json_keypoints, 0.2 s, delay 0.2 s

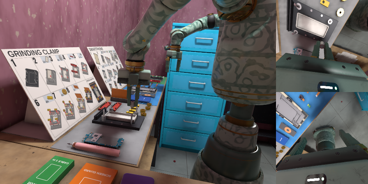R 445 -44 149, 0 0 -100, 0 -100 0, 110. L 236 510 94, 0 -1 -100, -75 -66 0, 15. Base. Camera -208 950 310, 67 -70 -27, -71 -70 7
{"right": {"points": [445.4, -43.6, 269.4, 445.2, 21.4, 149.4, 445.3, -108.6, 149.4]}, "left": {"points": [235.2, 510.4, 214.5, 222.6, 498.0, 94.5, 248.8, 521.3, 94.5]}, "base": [0.0, 0.0, 0.000]}

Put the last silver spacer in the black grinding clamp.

{"right": {"points": [445.8, -43.8, 269.3, 445.7, 21.2, 149.3, 445.8, -108.8, 149.3]}, "left": {"points": [226.0, 521.9, 199.9, 215.0, 512.2, 80.0, 236.6, 531.7, 79.9]}}
